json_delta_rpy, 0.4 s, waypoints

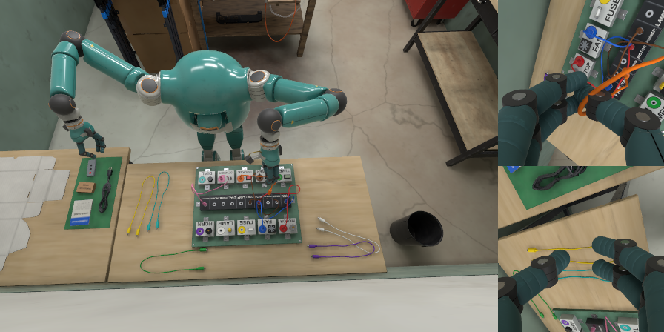R 310 -467 1056, 33 0 -94, -90 32 -32, 19, tips 0 -19 146, 12 18 147, -12 18 147. L 492 243 1158, 46 3 -89, -84 -31 -45, 0, tips 0 2 145, 12 -3 147, -12 -2 147. Base. Camera 762 166 1951, -38 1 -93, 4 100 -1

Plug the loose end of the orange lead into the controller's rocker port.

{"right": {"position": {"x": -0.5, "y": -0.9, "z": -0.2}, "rotation": {"roll": 0.0, "pitch": 0.0, "yaw": 0.5}, "thumb": {"thumb_x": 0.0, "thumb_y": 0.1, "thumb_z": 0.0}, "index": {"index_x": 0.0, "index_y": 0.1, "index_z": 0.1}, "middle": {"middle_x": 0.0, "middle_y": -0.1, "middle_z": -0.2}}, "left": {"position": {"x": -17.9, "y": 60.7, "z": 0.0}, "rotation": {"roll": 7.7, "pitch": 0.6, "yaw": -10.0}, "thumb": {"thumb_x": 0.0, "thumb_y": -11.3, "thumb_z": -6.1}, "index": {"index_x": 0.0, "index_y": 8.7, "index_z": -4.8}, "middle": {"middle_x": 0.0, "middle_y": 9.4, "middle_z": -4.4}}, "base": {"forward": 0.4, "left": 0.0, "turn_left": 0.0}}
